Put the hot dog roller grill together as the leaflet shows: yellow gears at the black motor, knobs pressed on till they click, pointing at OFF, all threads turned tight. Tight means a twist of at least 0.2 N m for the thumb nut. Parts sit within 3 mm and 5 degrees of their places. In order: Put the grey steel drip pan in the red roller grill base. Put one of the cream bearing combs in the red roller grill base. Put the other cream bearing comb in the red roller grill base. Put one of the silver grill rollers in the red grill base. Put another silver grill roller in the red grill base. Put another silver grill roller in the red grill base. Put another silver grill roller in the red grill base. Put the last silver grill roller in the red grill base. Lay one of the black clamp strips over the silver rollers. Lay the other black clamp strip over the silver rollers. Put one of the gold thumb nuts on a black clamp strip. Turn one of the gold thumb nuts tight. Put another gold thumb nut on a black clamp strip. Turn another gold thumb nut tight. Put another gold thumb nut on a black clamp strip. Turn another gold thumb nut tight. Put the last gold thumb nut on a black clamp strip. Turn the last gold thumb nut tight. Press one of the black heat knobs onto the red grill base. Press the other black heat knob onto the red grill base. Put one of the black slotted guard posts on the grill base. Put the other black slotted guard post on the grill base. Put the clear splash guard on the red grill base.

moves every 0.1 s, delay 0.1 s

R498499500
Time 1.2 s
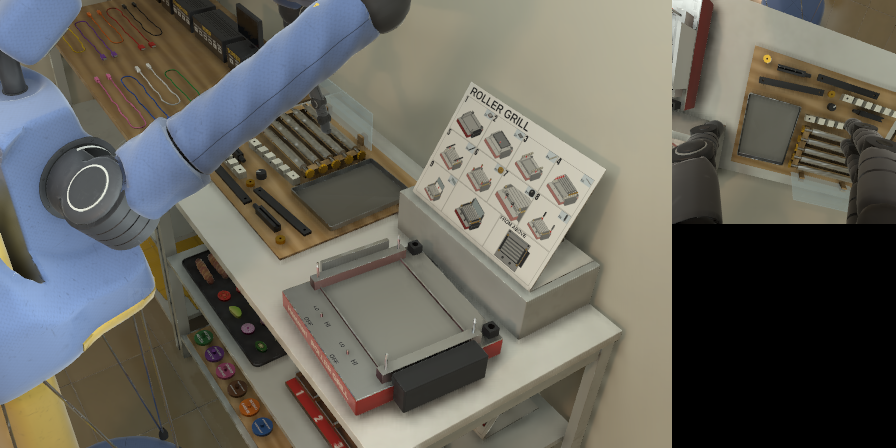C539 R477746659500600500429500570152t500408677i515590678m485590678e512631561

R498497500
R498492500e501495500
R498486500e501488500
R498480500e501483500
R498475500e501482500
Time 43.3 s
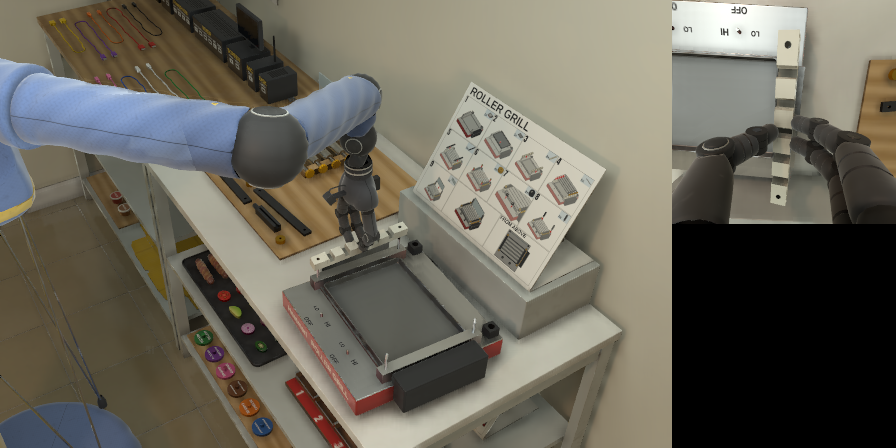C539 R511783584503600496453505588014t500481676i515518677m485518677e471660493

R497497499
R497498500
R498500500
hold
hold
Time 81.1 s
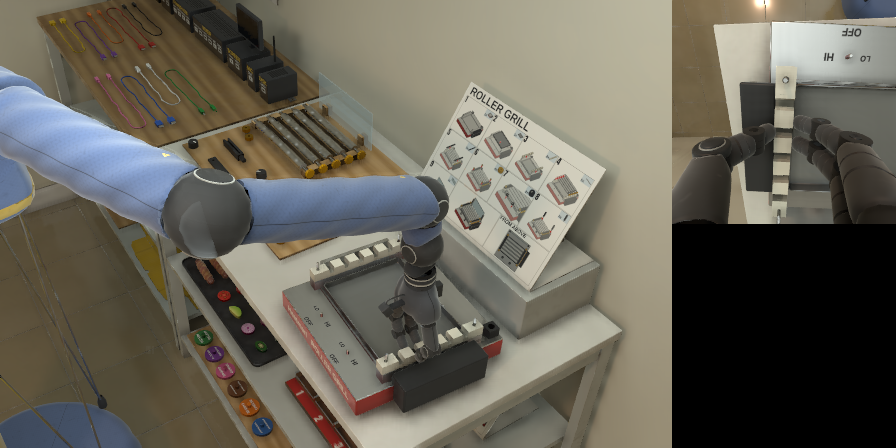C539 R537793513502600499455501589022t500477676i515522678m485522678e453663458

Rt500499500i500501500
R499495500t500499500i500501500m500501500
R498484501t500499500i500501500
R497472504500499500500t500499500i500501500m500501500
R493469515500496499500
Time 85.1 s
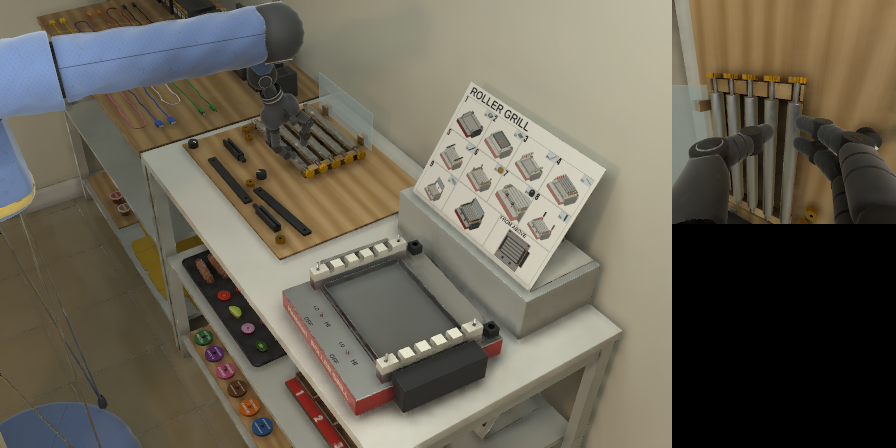C539 R471801706530594519421535450026t500475676i515524678m485524678e466665599

hold
hold
hold
hold
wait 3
R499499500
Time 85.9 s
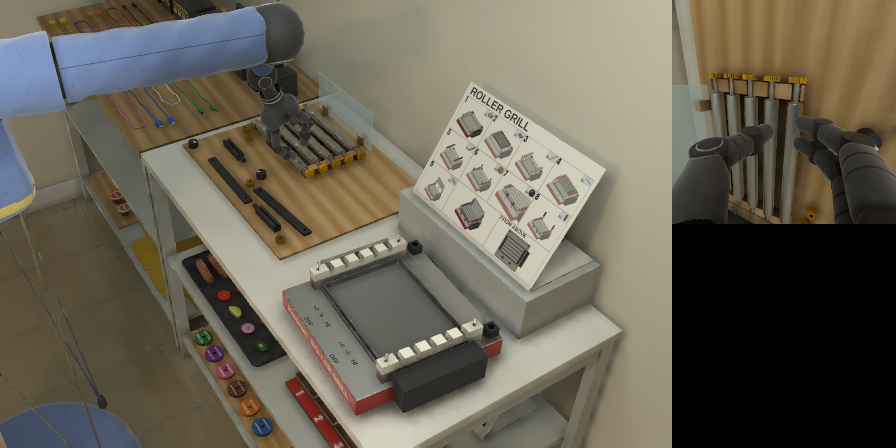C539 R472802706530594519421535450026t500475676i515524678m485524678e466665599

hold
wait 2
R490497513
R480496527499500500500
R473497537
R471500540e477507541
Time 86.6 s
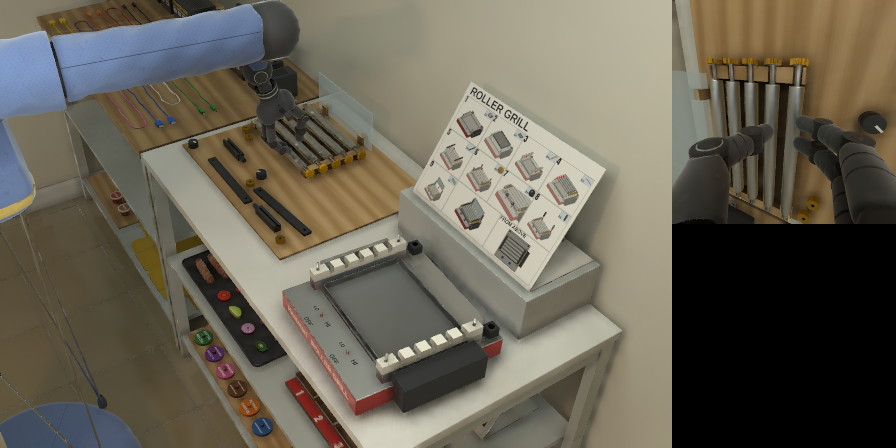C539 R465801716529594518421535450026t500475676i515524678m485524678e461667608

R476505533e479509535
R483509523
R491516510
R496519503
R498520500
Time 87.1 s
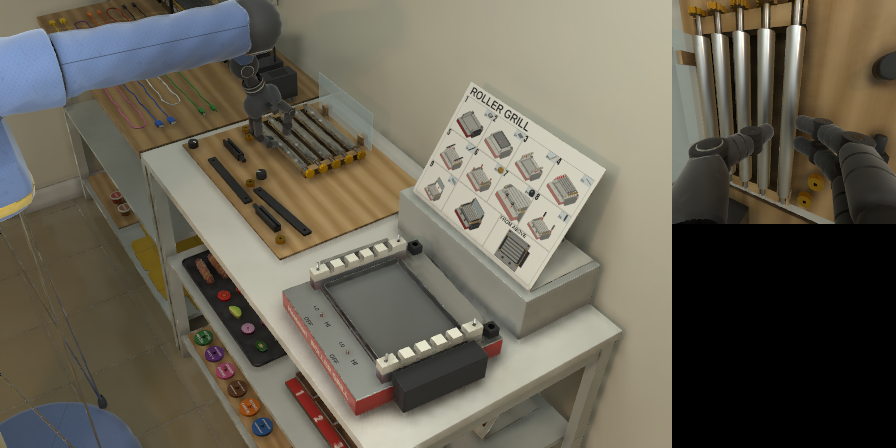C539 R458808726530594518421534450026t500475676i515524678m485524678e454673620

R499516501
R498508501
hold
hold
Rm500502500
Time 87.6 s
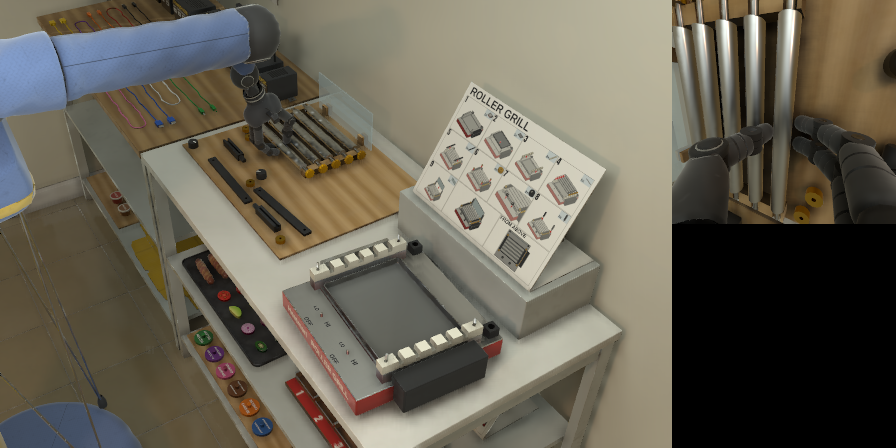C539 R458813727530594518421535450026t500474677i515523678m485523678e453676620

Ri500502501
Rm500502501
Rm500502501
Ri500503501m500502501
hold
Ri500497501m500497501
Ri500496500m500496500
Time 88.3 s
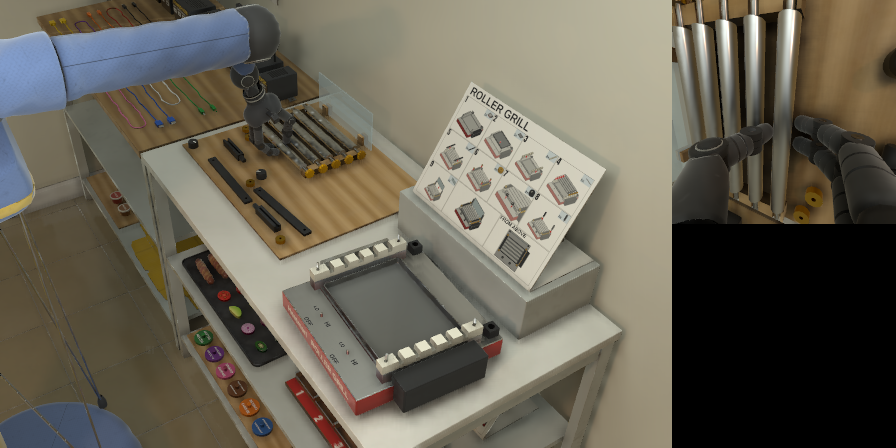C539 R458813727530594518421535450026t500474677i515523678m485523678e453676620

Ri500495500m500495500
Ri500494500m500495500
Rm500495500
Rt500504499i500497499m500498499
Rt500514495i500491496m500491496
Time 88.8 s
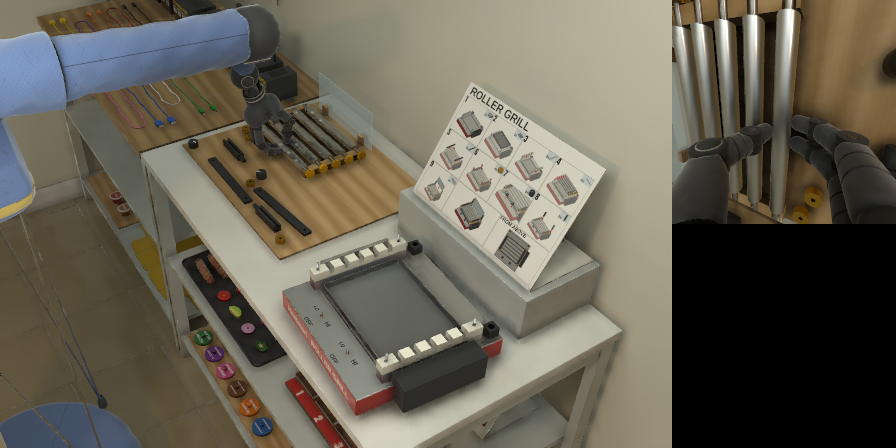C539 R458813727530594518421535450022t500473677i515518679m485518679e453676620

Rt500523491i500485493m500485493
R499496500t500525489i500482492m500483492
R499480499t500525490m500483493
R499462497
R502451488
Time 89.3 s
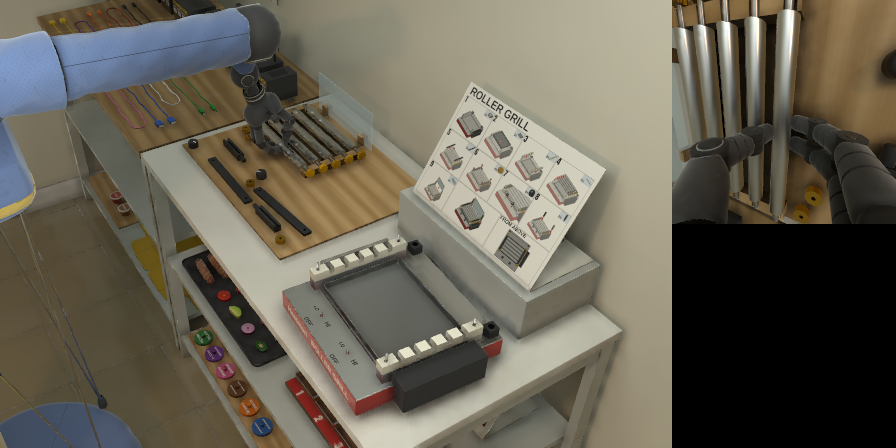C539 R458808726530594518421535450018t500476676i515517678m485517677e455671618

R506451476e515467477
R511456462499501500500
R515464451
R518474444499501501500
R520478443e522482445
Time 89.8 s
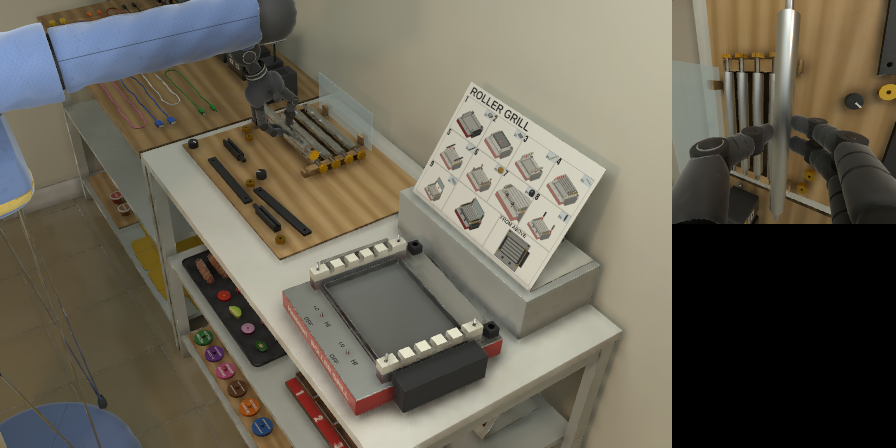C539 R463786708530594518421535450018t500476676i515517678m485517677e467656597

R521483441e519483445
R521486440499501501500e517487443
R522488440
R523491440
R524493440499501501500
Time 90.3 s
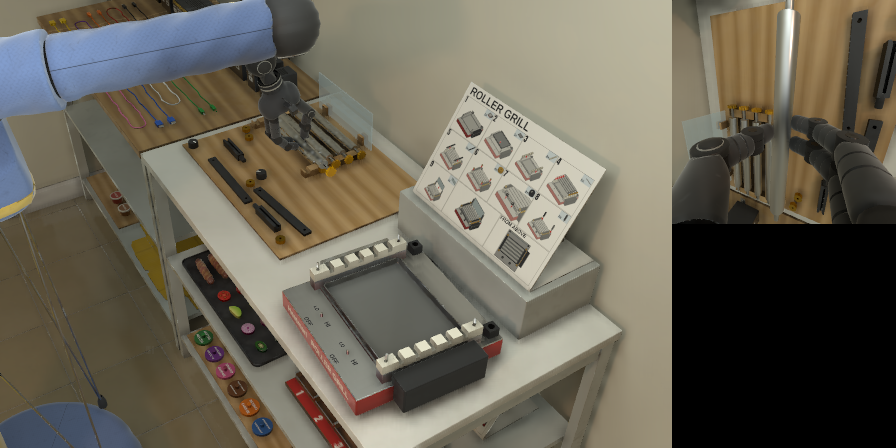C539 R475779676529594518420534451018t500476676i515517678m485517677e476649564

R524494441e506495441
R525495442
R526496442499501500500
R526497442e498501439
R527498443e495501440
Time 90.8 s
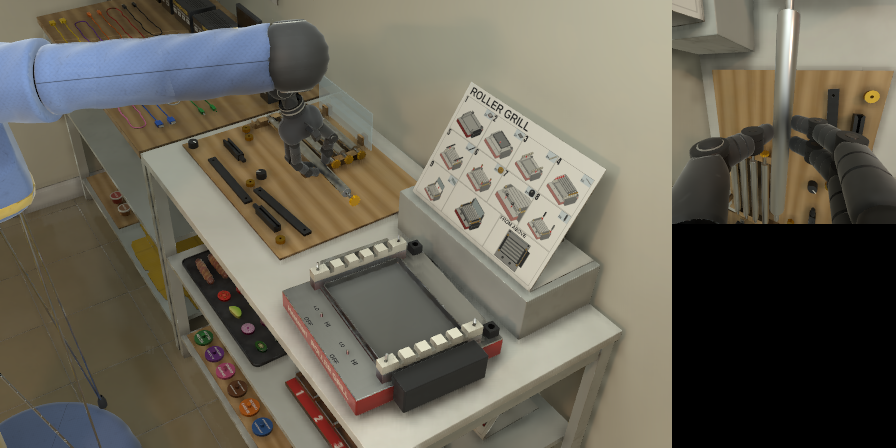C539 R490777644528594517419533452018t500476676i515517678m485517677e478647531

R528499443499501501500e493504442
R529500443e491506445
R530500445e489507447
R530501445499501500500e487507449
R531501444e486507453
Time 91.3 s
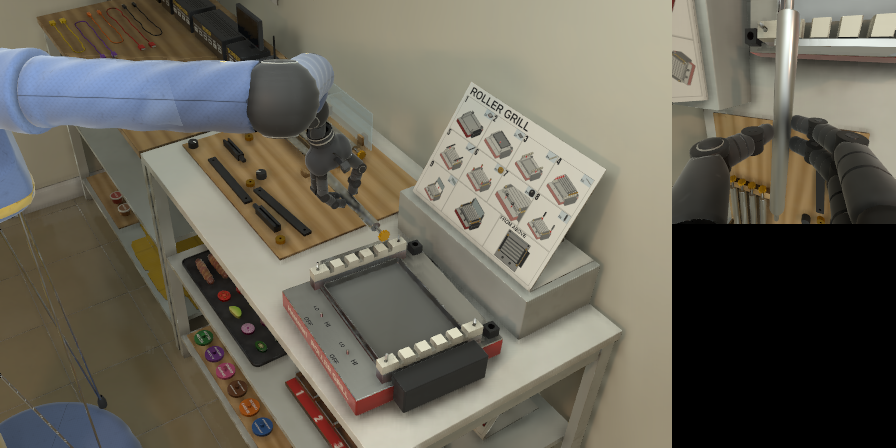C539 R506778613527595516418531453018t500476676i515517678m485517677e473649500

R532502446500501500500e484514452
R534502447500501500500e483519454
R534503446
R535504447499501500500
R535504449
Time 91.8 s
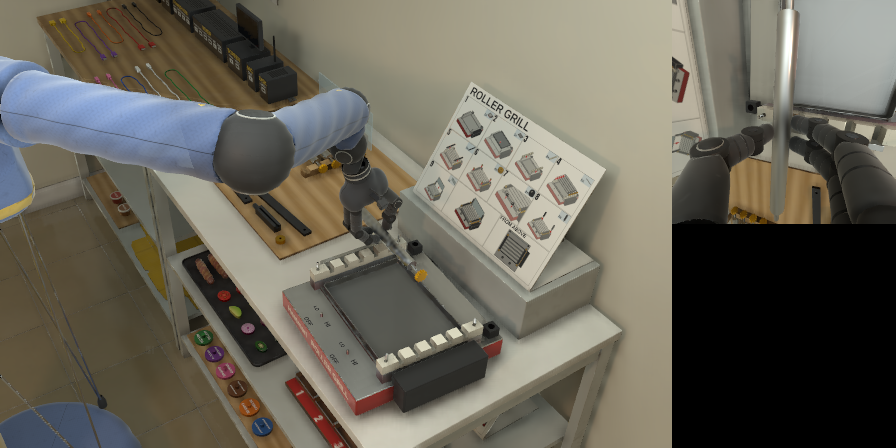C539 R525781583526595515417530454018t500476676i515517678m485517677e464656477

R534504451e489506479
R532504454500501499500e492503485
R525502465
R517501476500501500500
R508500488
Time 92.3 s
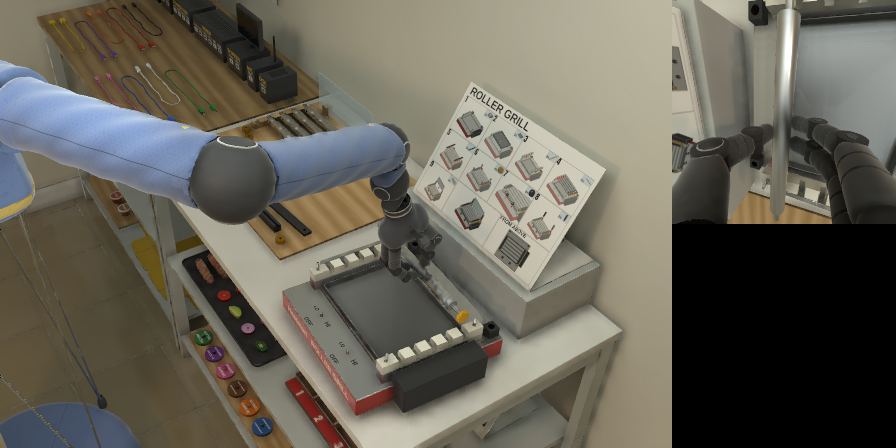C539 R543785560526596515416530455018t500476676i515517678m485517677e460658469

hold
hold
hold
R498497500
hold
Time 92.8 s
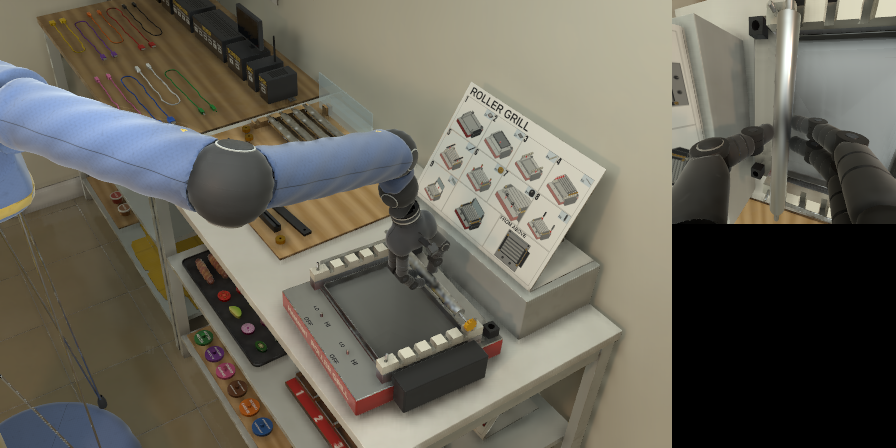C539 R544785558526596514416529455018t500476676i515517678m485517677e459658469

hold
hold
R498497501
hold
R498497501
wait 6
R497506498e502510503
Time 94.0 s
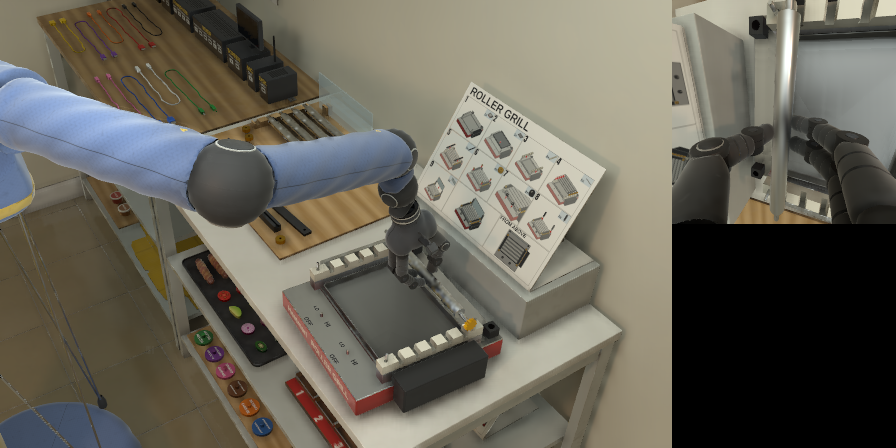C539 R544785558526596514416529455018t500476676i515517678m485517677e459658469

R497515497500501500500
R497516497
R499510499
R498509499
R497507500
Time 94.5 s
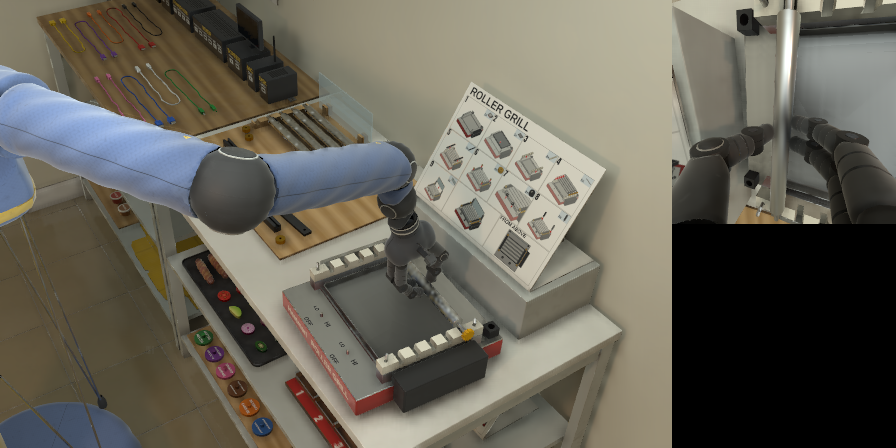C539 R544792557525596514415529456018t500476676i515517678m485517677e460662470

R498503501
hold
hold
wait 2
R499498499
hold
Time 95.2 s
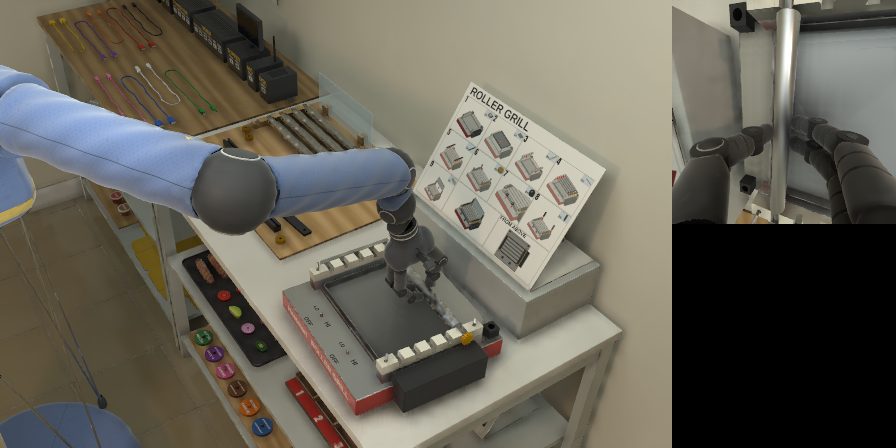C539 R544794557526596514415529456018t500476676i515517678m485517677e460662470

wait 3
Rt500518493i500486495m500487496
Rt500506498i500495499m500496499
Rt500499500i500501500m500501500
Rt500498500i500502500m500502500
Rt500498500
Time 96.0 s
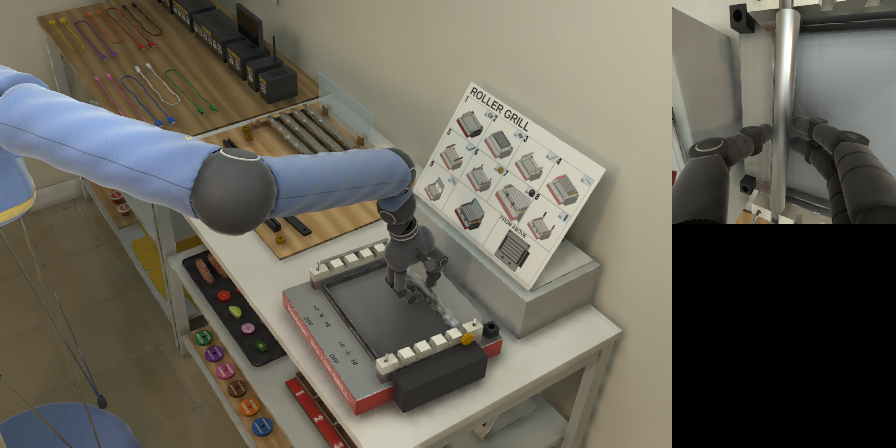C539 R544794557526596514415529456022t500474676i515519678m485519678e460662470

hold
R498496500i500501500
R498482500
R497466501t500501500
R494461509t500502500i500504500m500504500
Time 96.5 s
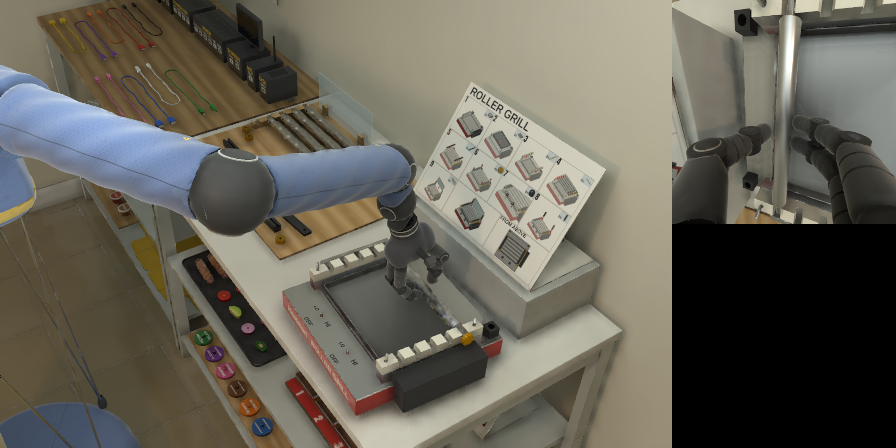C539 R544788557526596514415530456024t500473676i515520678m485519678e459661467

R489466520e503489506
R483475539500499499500e511489519
R478483554m500502500
R474492561500499499500
R473498562
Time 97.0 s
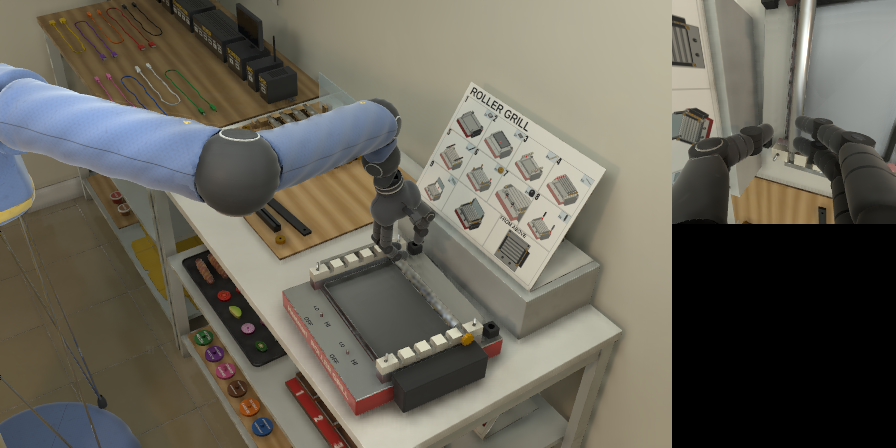C539 R535776579527595515416531455026t500475676i515524678m485524678e464656477

R473501562501499499500e519498541
R473503561e518498543
R473505561501499499500e518499548
R473506561501499499500e516502548
R473507562501499499500e515505551
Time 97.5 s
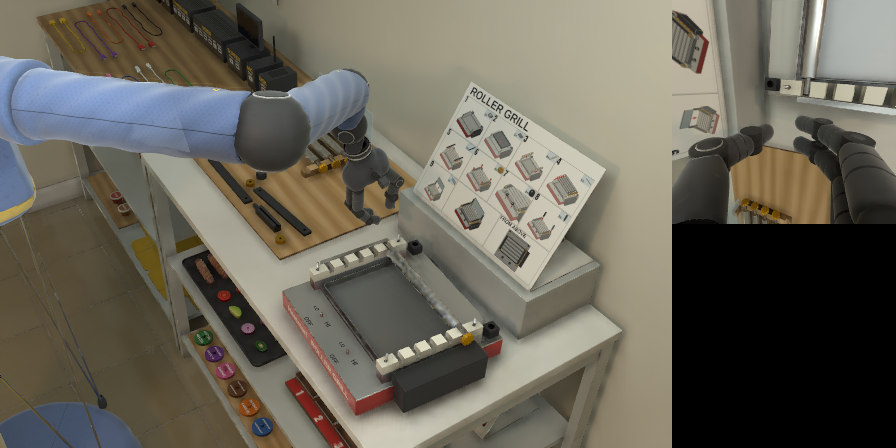C539 R521779612529594516418533454026t500475676i515524678m485524678e473655502

R473508561501499499500e513506552
R473509561501499499500e511505555
R473510560501499498500
R473511560501499498500
R473511560501499499500e504512558
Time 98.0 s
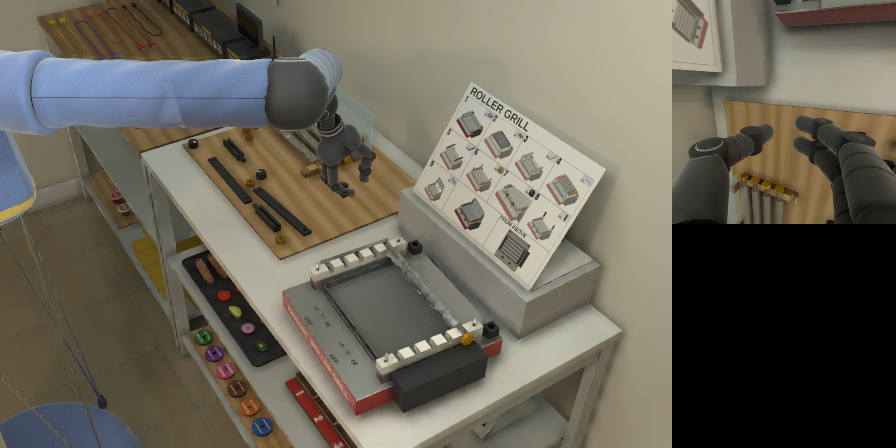C539 R507785646531593518419536453026t500475676i515524678m485524678e479658533

R473511560501499499500e501511559
R473512561501498498500e498514559
R473512560e495515558
R474512559501499499500e494514558
R474512560502499498500e490515557
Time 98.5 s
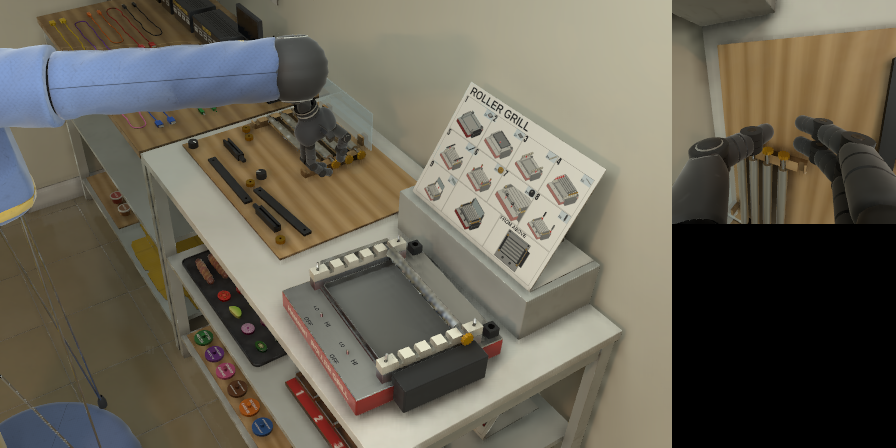C539 R494792679532593519421538452026t500475676i515524678m485524678e477663566

R473516559e487520557
R475513558501499498500e484519556
R476513553e483518551
R480510542e485513540
R486506529501500499500
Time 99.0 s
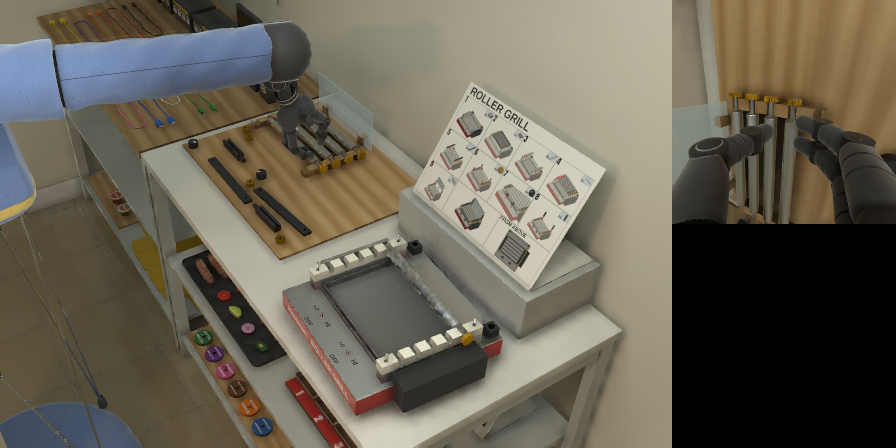C539 R482800708534592520422539451026t500475676i515524678m485524678e468671594

R492503514
hold
R499498500501499499500
hold
hold
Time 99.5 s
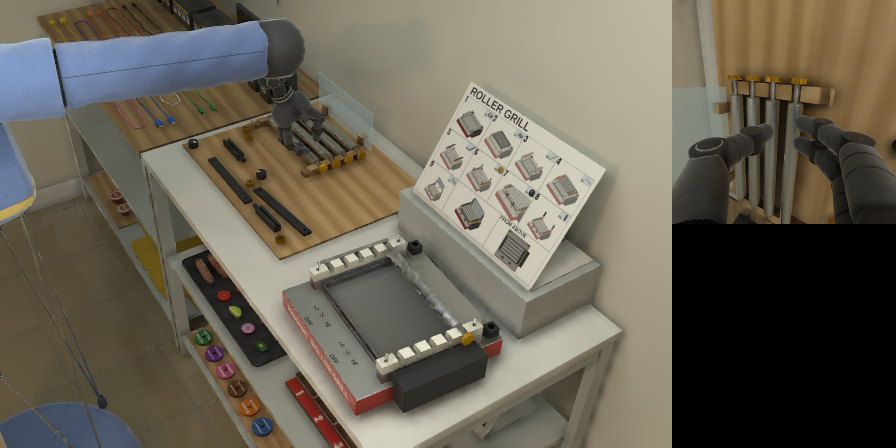C539 R480801711535591522423541451026t500475676i515524678m485524678e466673598

hold
hold
hold
hold
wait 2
R499499499
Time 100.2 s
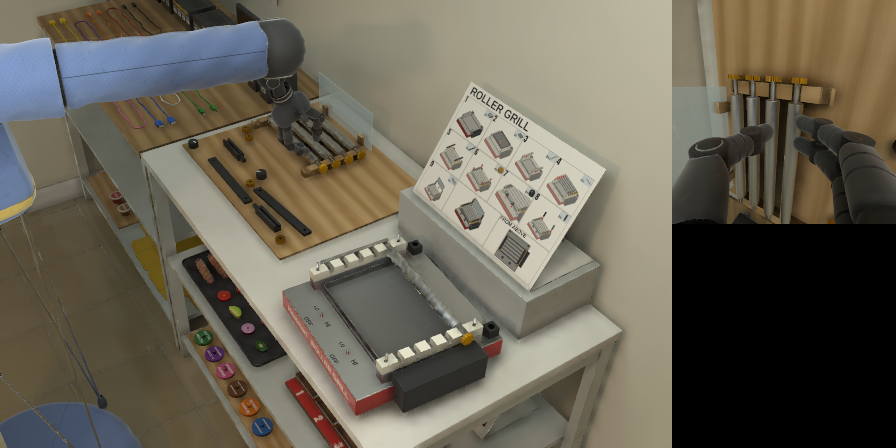C539 R480801711535591522423541451026t500475676i515524678m485524678e466673598

hold
hold
hold
R490497513
R481496528
R473497538
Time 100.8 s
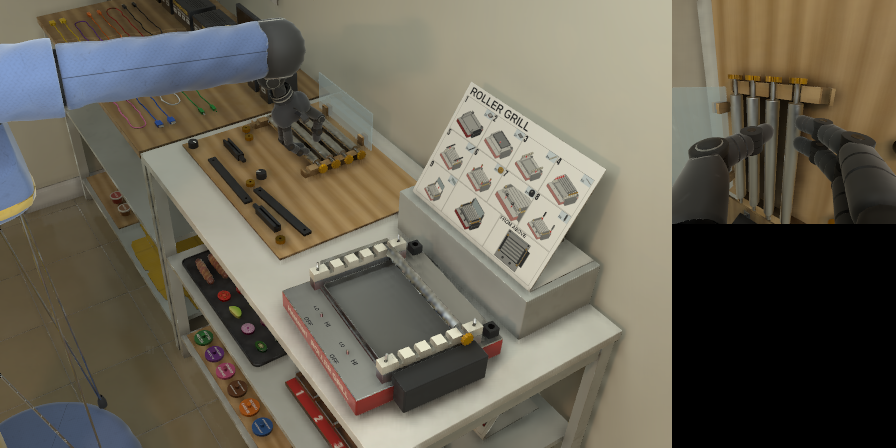C539 R478801715534591522423541451026t500475676i515524678m485524678e464674603

R473499541499501500500
R477504534e478508537
R483509524
R491515512
R496520503
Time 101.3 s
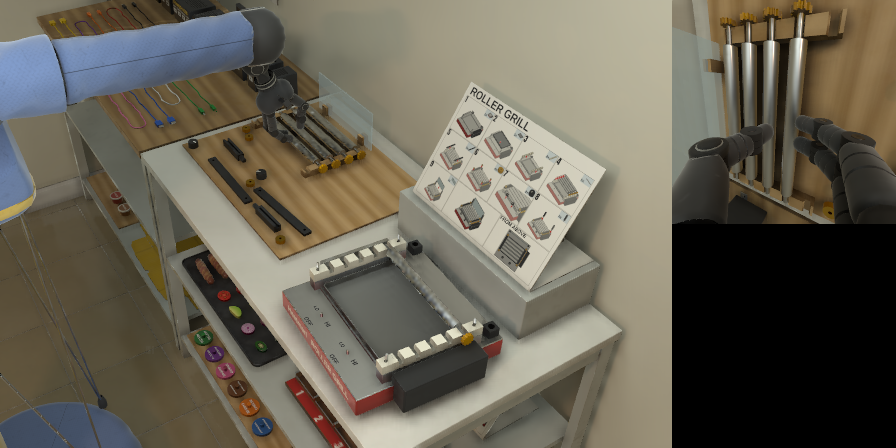C539 R467804732534592520422540451026t500475676i515524678m485524678e454678619

R499520499
R499516500
R498509500
hold
hold
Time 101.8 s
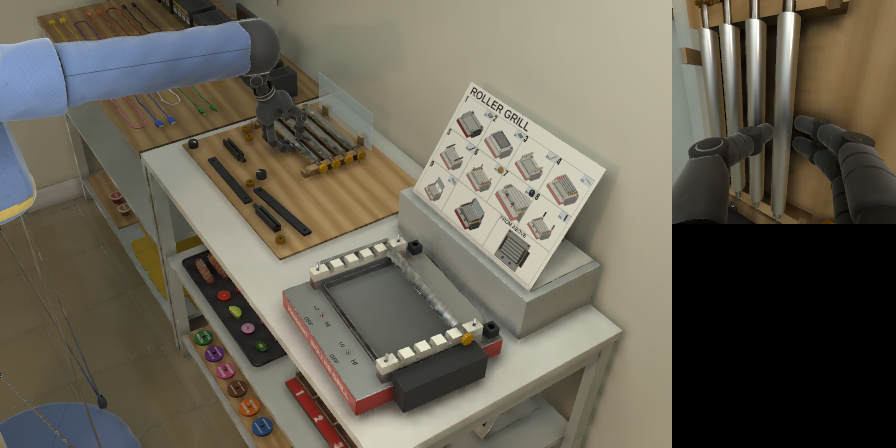C539 R467812732535592521422540451025t500475676i515522678m485523677e453683619

Ri500502501m500502501
Ri500503501
hold
Rt500499500
Ri500504501m500503501
Ri500498501m500498501
Ri500496500m500496500
hold
Ri500495500m500495500
Ri500496500m500496500
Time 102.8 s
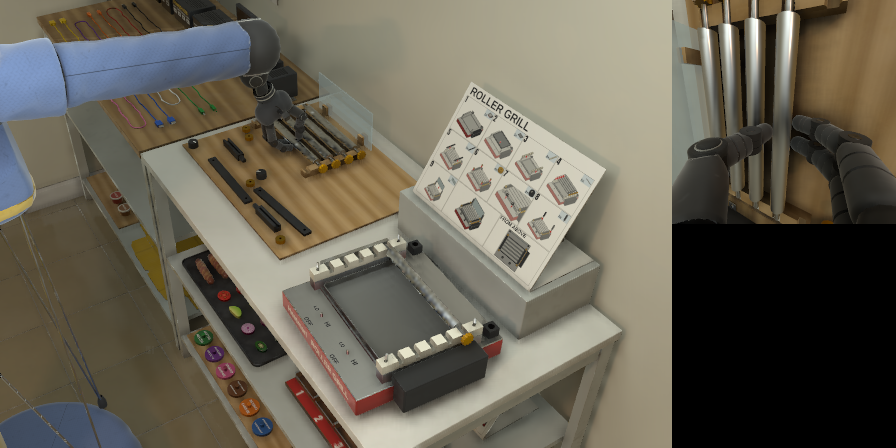C539 R467813732535592521423540451023t500474676i515519678m485519678e453683619

Ri500501500m500499500
Rt500509497i500495498m500495498
Rt500519493i500488495m500489495
R499495500t500525489i500482492m500483492
R498480500t500523491m500483493
